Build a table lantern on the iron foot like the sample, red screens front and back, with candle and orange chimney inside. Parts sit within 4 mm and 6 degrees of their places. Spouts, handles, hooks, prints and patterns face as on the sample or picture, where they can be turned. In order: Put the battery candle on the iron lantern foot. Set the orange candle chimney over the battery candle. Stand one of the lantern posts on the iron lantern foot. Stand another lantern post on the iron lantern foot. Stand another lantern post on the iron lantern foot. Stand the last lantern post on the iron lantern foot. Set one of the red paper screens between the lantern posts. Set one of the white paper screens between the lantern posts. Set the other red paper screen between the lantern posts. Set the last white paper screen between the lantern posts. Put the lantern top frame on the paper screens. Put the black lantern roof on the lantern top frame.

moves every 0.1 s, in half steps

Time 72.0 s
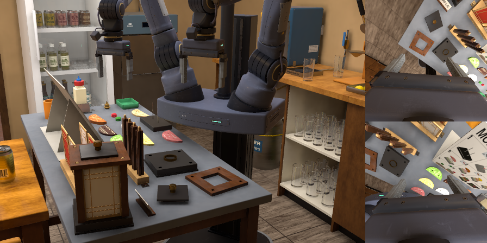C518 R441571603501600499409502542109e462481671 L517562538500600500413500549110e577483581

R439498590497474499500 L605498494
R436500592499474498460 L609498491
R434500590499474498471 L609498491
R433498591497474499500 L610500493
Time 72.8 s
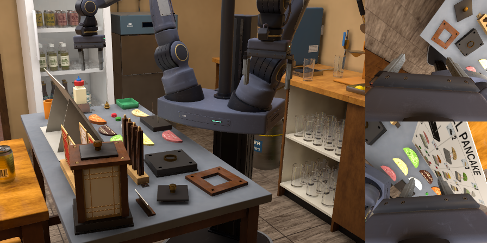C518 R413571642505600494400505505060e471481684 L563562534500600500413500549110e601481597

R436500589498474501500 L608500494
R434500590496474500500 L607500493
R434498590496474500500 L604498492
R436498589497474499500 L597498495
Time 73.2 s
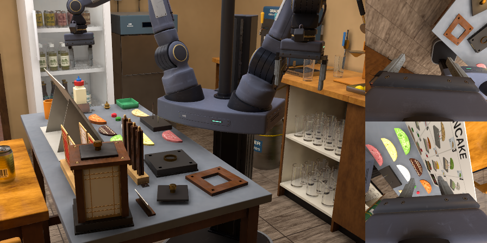C518 R399571661506600492401505487060e467481679 L585562532500600500413500549110e606481603

R436500589497472499500 L585498495
R433500591496472500500 L551500498
R434500590497474502500 L516500499
R433500591497474502500
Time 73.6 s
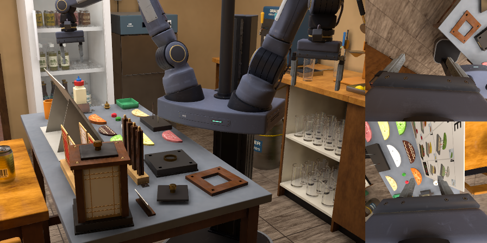C518 R387571678507599491405504470060e455484672 L594562531500600500413500549110e606481605

R435502587496474500500
R436502589496474500500 L501498502
R438510585494474502500
R450540570497480502500
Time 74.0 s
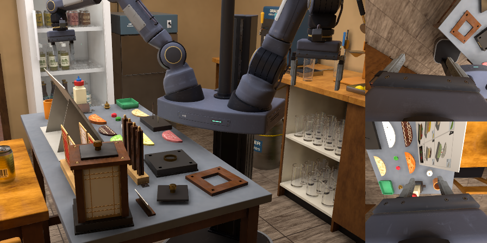C518 R373572696509599489412502452060e437496671 L594562531500600500413500549110e606481605

R467572548497486502500
R485594524498492501500
R494606513
R499610506501498502500
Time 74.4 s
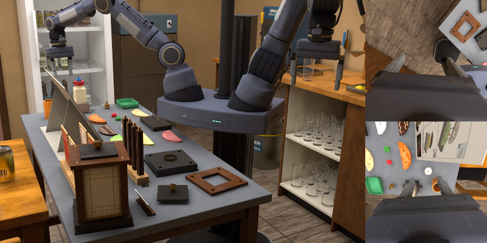C518 R368594704509599488416501446060e427506674 L594562531500600500413500549110e606481605

R499612506
R499608506e465550501
R499608506498498501500e463556502
R499596506
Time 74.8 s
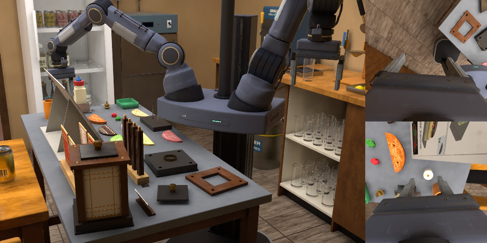C518 R367617705509599488417501445060e419517675 L594562531500600500413500549110e606481605

R500580504
R501546502
R500512500501500502500
hold
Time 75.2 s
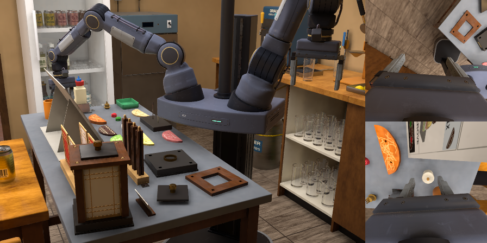C518 R367626705509599488417501445060e416524677 L594562531500600500413500549110e606481605

hold
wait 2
R504496502 L504500500
hold
hold
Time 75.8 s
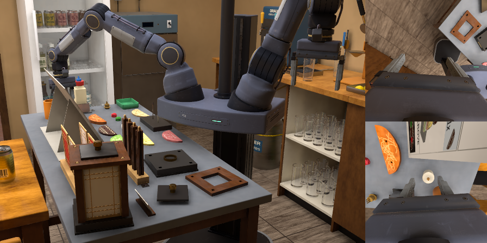C518 R367625705509599488417501445060e416523677 L594562531500600500413500549110e606481605

hold
R497516499
R494536499501498502500
R494550499
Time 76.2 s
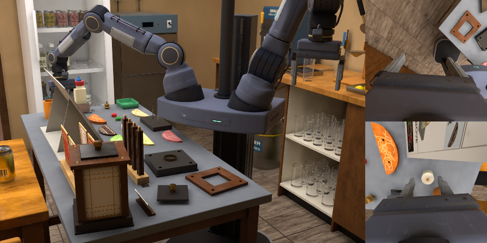C518 R366629705508599489417501444060e415526677 L594562531500600500413500549110e606481605

R496548498498498501500
R499544498
R502534499
R503518498501500502500
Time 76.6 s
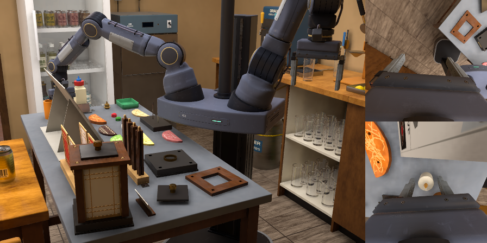C518 R366639705508599488417500444060e413532678 L594562531500600500413500549110e606481605

hold
hold
R503498501500500500467
hold
hold
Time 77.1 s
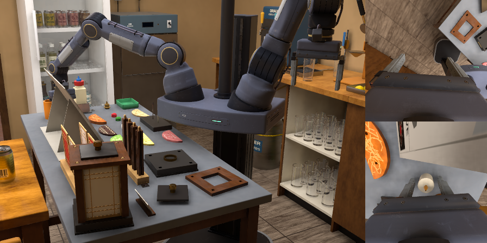C518 R366640705508599488417500444060e412532678 L594562531500600500413500549110e606481605

hold
hold
hold
hold
hold
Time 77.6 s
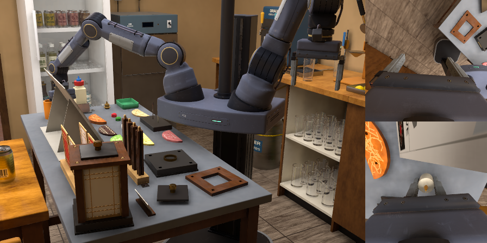C518 R366640705508599488417500444036e412532678 L594562531500600500413500549110e606481605

R501472502
R501442502
R503412501e520448487
R504396500
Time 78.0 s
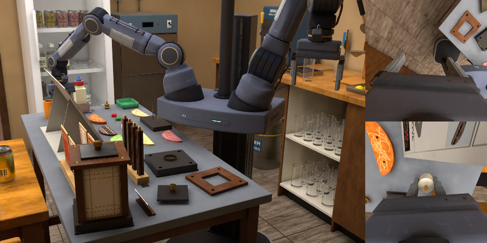C518 R366629705508599489417500444036e415526677 L594562531500600500413500549110e606481605

R505388497
R508388495
R512388490
R518388484
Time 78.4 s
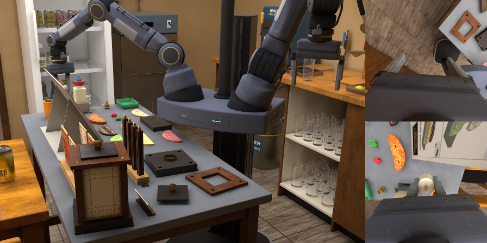C518 R367605703507599489417500444036e423511675 L594562531500600500413500549110e606481605

R527398475
R538412463
R558452446e559438476
R572490432
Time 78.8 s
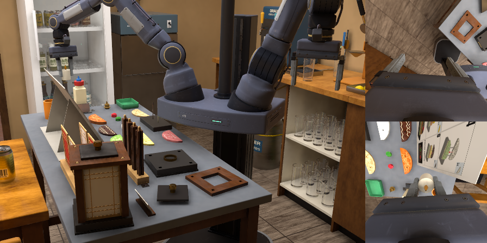C518 R375588695507599488417500444036e435498671 L594562531500600500413500549110e606481605

R577516424
R579522423
R578524426
R578524426
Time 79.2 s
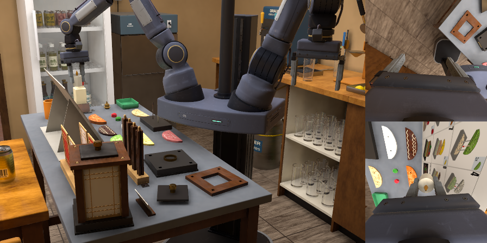C518 R391593679508599488417500444036e448488670 L594562531500600500413500549110e606481605

R577524424
R577524424
R578524426
R576524427
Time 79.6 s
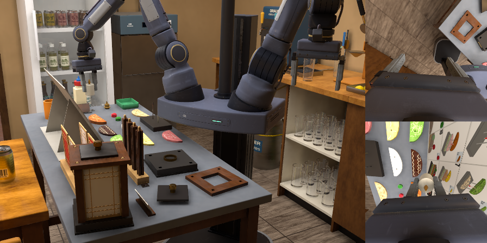C518 R408598662508599489417500444036e457483672 L594562531500600500413500549110e606481605

R576524427
R579524423
R579524423
R579524423
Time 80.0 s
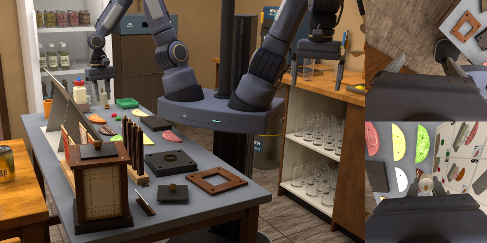C518 R424604645508599489417500444036e460482672 L595562531500600500413500549110e606481605

R577524424 L501498502
R579524423
R576524427
R576524427
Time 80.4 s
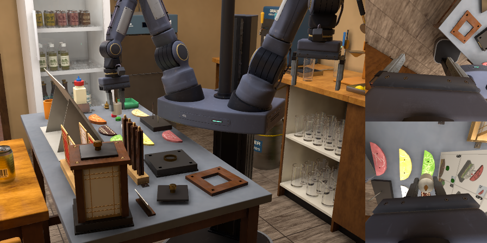C518 R440609629508599489417500444036e458483666 L595562531500600500413500549110e606481605

R576524427
R578524426
R577522424
R579524423e530512399
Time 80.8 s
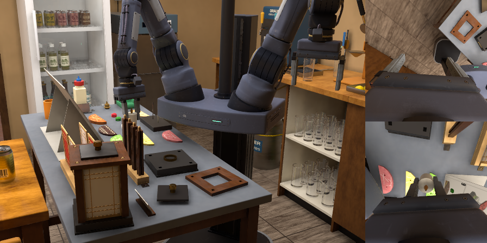C518 R456615612508599489417501444036e457484648 L595562531500600500413500549110e606481605

R576524427e541514402
R578524426
R575524425
R577524424
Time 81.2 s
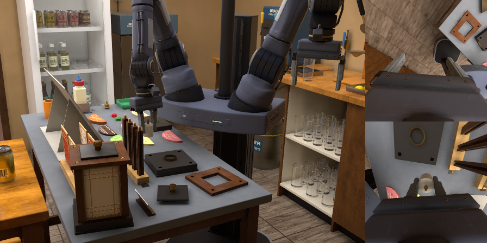C518 R473620596508599489417500444036e467488627 L595562531500600500413500549110e606481605

R575524425
R575524428
R565524439
R551520450
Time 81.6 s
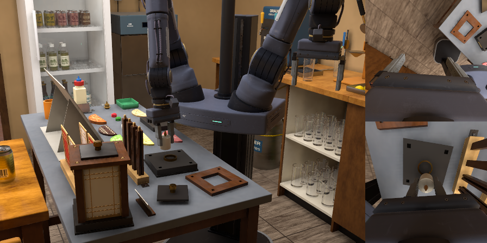C518 R488626580508599489417501444036e480494613 L595562531500600500413500549110e606481605

R526512474
hold
hold
hold
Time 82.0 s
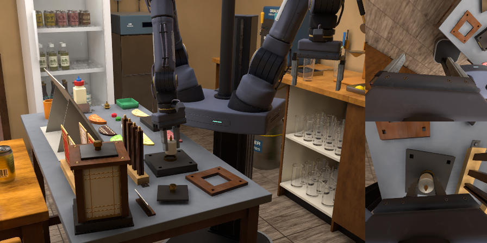C518 R492628576508599489417501444036e483496610 L595562531500600500413500549110e606481605

hold
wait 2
R497498502
hold
hold
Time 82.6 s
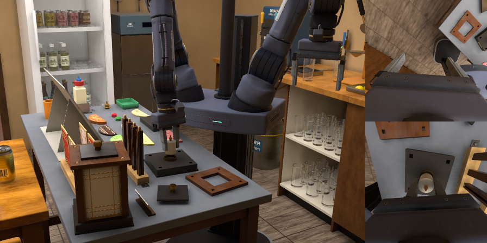C518 R491628576508599489417501444036e482496610 L595562531500600500413500549110e606481605

hold
R498506501
R498514501
R500516500
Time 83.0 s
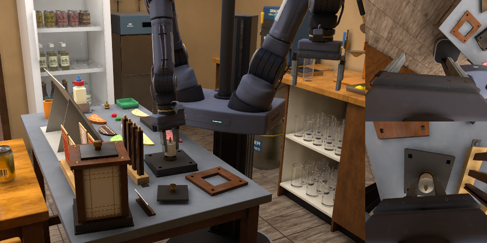C518 R491630576508599489417500444036e482497609 L595562531500600500413500549110e606481605

R500516500
R498518501
R498518501
R499510503
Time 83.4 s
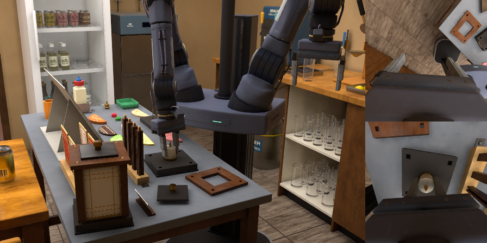C518 R491633576508599489417500444036e482500606 L595562531500600500413500549110e606481605

hold
hold
R499502503501502502523
hold
R499502503500500500500
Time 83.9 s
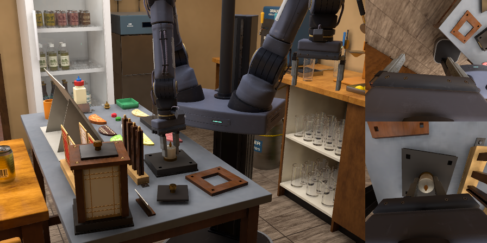C518 R491633576507599489417500445036e483500605 L595562531500600500413500549110e606481605

hold
hold
hold
hold
hold
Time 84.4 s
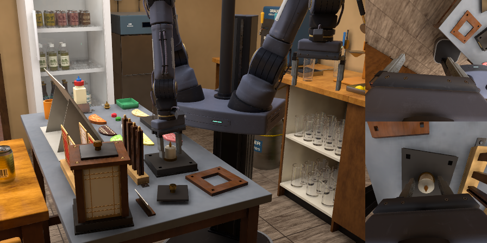C518 R491634576508599489417500444059e482501605 L595562531500600500413500549110e606481605

R499498503
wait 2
R499468503
R498436504
R489414512498502501500
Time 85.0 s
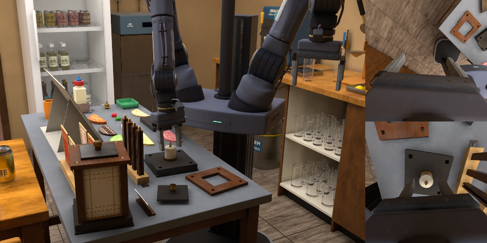C518 R491625576508599489417500445059e483496611 L595562531500600500413500549110e606481605

R477414527500504500520
R454440554503508501500
R435474576503512501500
R423490588503514501500
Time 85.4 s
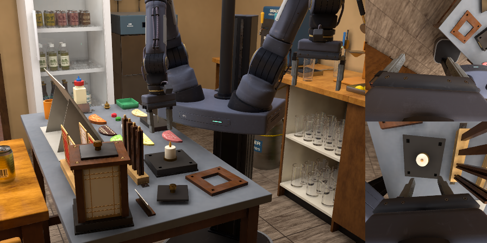C518 R480614588507599489413501450066e478486627 L595562531500600500413500549110e606481605

R422492589504516500500
R425492587504516500500
R425492589503516501500
R423492588503514501500e467490567
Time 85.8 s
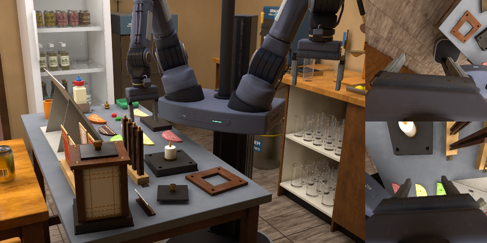C518 R464613607506599491408502461079e468483641 L595562531500600500413500549110e606481605

R423492588503514501500e472492568
R425492587503514501500
R425492587503514501500
R423492588504514502500
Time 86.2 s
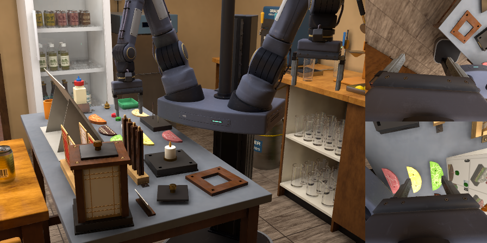C518 R449611625506599491404503471079e462481657 L595562531500600500413500549110e606481605

R422492586506514501500
R421492587506516501500
R421492587504516502500
R423492588503514501500
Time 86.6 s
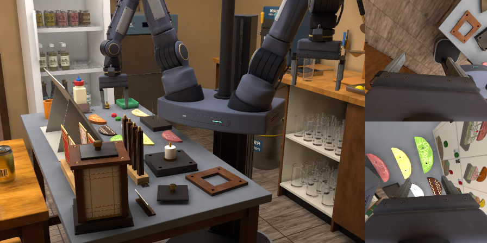C518 R433609644505600493402503481079e461482668 L595562531500600500413500549110e606481605

R423492588503514501500
R421492587504514502500
R422492589504514502500
R426492584503514501500
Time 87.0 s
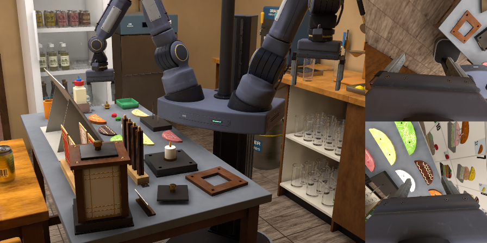C518 R417607662504600495400503492079e458483669 L595562531500600500413500549110e606481605

R425492587503516501500
R425492587503516501500
R425490587503514501500
R425490587504514502500
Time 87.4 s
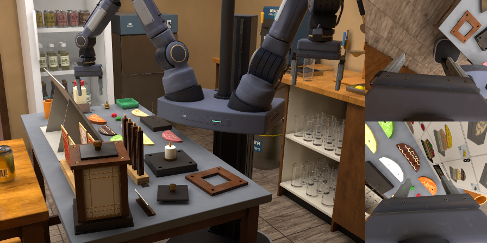C518 R403606678503600496400503502079e449487667 L594562531500600500413500549110e606481605

R425492587504516502500e442536488
R424498585503516501500
R422504579503514501500
R414516570504514502500
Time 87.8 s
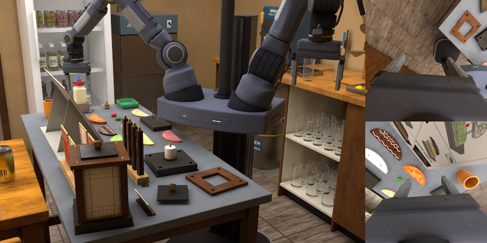C518 R384606698502600498401503514079e435497666 L594562531500600500413500549110e606481605

R407524555502514503500
R402530547501514502500
R400530544501514502500
R398530542504514502500
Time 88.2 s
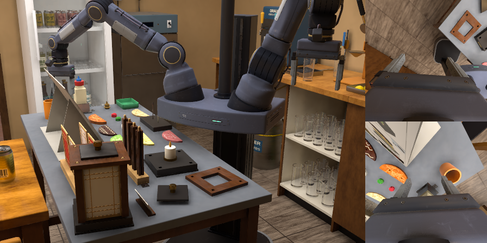C518 R363612709502600499403502524079e420514669 L594562531500600500413500549110e606481605

R403528541504514502500
R412526538502512503500
R428520532502510503500
R458510520
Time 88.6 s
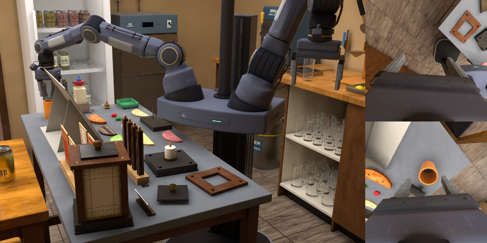C518 R346618716501600500405501531079e411535678 L594562531500600500413500549110e606481605

hold
hold
R501496497
hold
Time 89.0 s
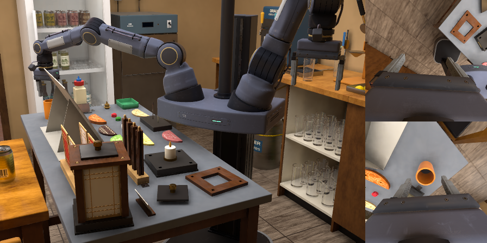C518 R345618716501600500405501531079e411538679 L594562531500600500413500549110e606481605

R501500502
R503514501498500501500
R503532498
R503544498499500503500e493522493
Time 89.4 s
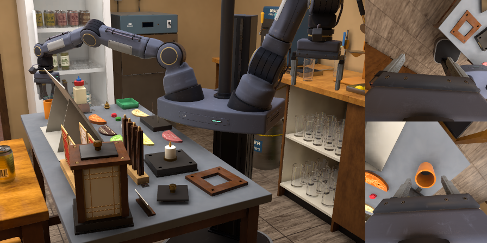C518 R345623716500600500405500531079e411540680 L594562531500600500413500549110e606481605

R503546498
R502540499
R501532502
R501518502
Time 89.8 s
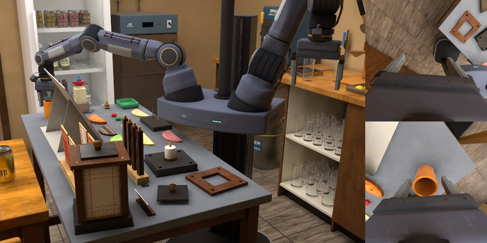C518 R345631716499600500405500531079e409545679 L594562531500600500413500549110e606481605

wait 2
R503496501500500500467
hold
R503498501
hold
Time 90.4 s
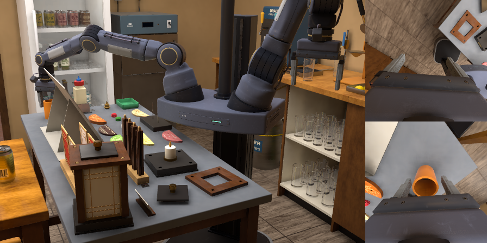C518 R345631716499600500405500531075e409545679 L594562531500600500413500549110e606481605

hold
hold
hold
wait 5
R504496500
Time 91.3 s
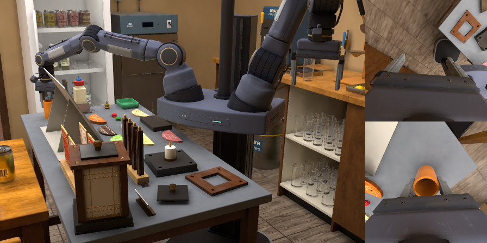C518 R345631716500600500405500531057e409545679 L594562531500600500413500549110e606481605

R506496498
hold
hold
hold
R510472501
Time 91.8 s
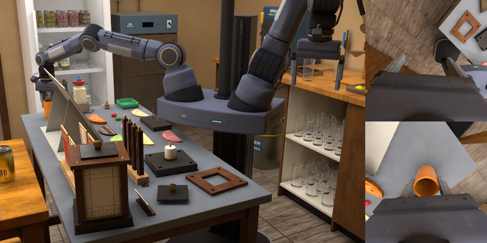C518 R346631715500600500405500531057e409544679 L594562531500600500413500549110e606481605

R521448499
R552442492
R588454486
R606460484
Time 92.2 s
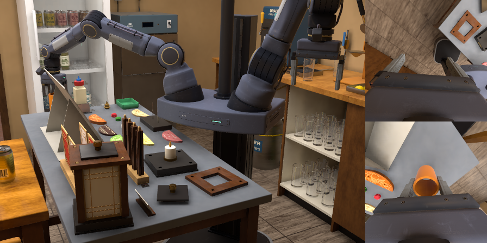C518 R353622714499600500405499531057e414527674 L594562531500600500413500549110e606481605

R611460483e549400473
R609464484499500498500e552412478
R611468483
R610476479
